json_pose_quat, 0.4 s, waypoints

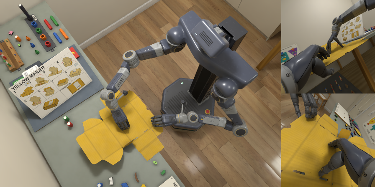R 617 -59 895, 1 3 -100, 8 100 3, 96, tips 15 -13 123, 21 104 125, 4 106 125, -12 107 121, -28 105 102. L 450 64 888, 60 -49 -63, -62 21 -76, 44, tips 15 -17 124, 21 -76 126, 4 -76 125, -12 -77 122, -28 -79 110. Base. Camera 680 344 2372, -16 -30 -94, -80 59 -5
{"right": {"position": [0.617, -0.059, 0.895], "rotation": [0.006, 0.040, 0.999, 0.015], "gripper": 0.096, "thumb": [0.015, -0.013, 0.123], "index": [0.021, 0.104, 0.125], "middle": [0.004, 0.106, 0.125], "ring": [-0.012, 0.107, 0.121], "little": [-0.028, 0.105, 0.102]}, "left": {"position": [0.450, 0.064, 0.888], "rotation": [0.138, -0.477, 0.767, -0.407], "gripper": 0.044, "thumb": [0.015, -0.017, 0.124], "index": [0.021, -0.076, 0.126], "middle": [0.004, -0.076, 0.125], "ring": [-0.012, -0.077, 0.122], "little": [-0.028, -0.079, 0.110]}, "base": [0.000, 0.000, 0.000]}

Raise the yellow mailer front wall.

{"right": {"position": [0.617, -0.060, 0.885], "rotation": [0.001, 0.041, 0.999, 0.001], "thumb": [0.015, -0.011, 0.124], "index": [0.021, 0.105, 0.125], "middle": [0.004, 0.106, 0.126], "ring": [-0.012, 0.106, 0.122], "little": [-0.028, 0.104, 0.102]}, "left": {"position": [0.469, 0.056, 0.896], "rotation": [0.137, -0.483, 0.768, -0.398], "index": [0.021, -0.077, 0.125], "middle": [0.004, -0.077, 0.125]}}
